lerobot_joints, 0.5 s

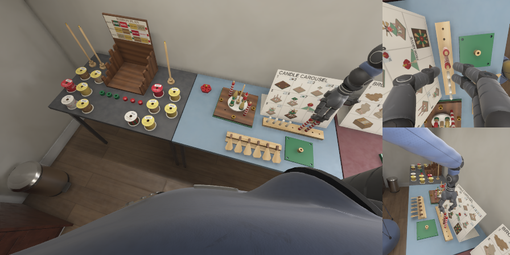R joints 87 86 -111 95 -68 -1 -47, 524 -763 189, -3 2 -100, -83 56 3, 27, tips 0 -26 176, 15 24 178, -15 24 178. Torso joints 895. Base. Camera 120 -20 933, 48 -5 -88, -12 -99 -1
{"j1.pos": 87.0, "j2.pos": 86.3, "j3.pos": -110.5, "j4.pos": 95.4, "j5.pos": -67.9, "j6.pos": -1.4, "j7.pos": -47.3, "grip.pos": 18, "thumb_x.pos": 0.0, "thumb_y.pos": -25.6, "thumb_z.pos": 176.4, "index_x.pos": 15.2, "index_y.pos": 23.9, "index_z.pos": 178.0, "middle_x.pos": -15.2, "middle_y.pos": 23.8, "middle_z.pos": 178.1, "t1.pos": 895.5, "forward.pos": 0.0, "left.pos": 0.0, "turn_left.pos": 0.0}

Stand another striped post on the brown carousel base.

{"j1.pos": 84.1, "j2.pos": 85.1, "j3.pos": -111.4, "j4.pos": 94.1, "j5.pos": -64.0, "j6.pos": -1.6, "j7.pos": -47.2, "grip.pos": 17, "thumb_x.pos": 0.0, "thumb_y.pos": -23.6, "thumb_z.pos": 176.4, "index_x.pos": 15.2, "index_y.pos": 21.9, "index_z.pos": 178.0, "middle_x.pos": -15.2, "middle_y.pos": 21.9, "middle_z.pos": 178.1, "t1.pos": 895.4, "forward.pos": 0.0, "left.pos": 0.1, "turn_left.pos": 0.0}
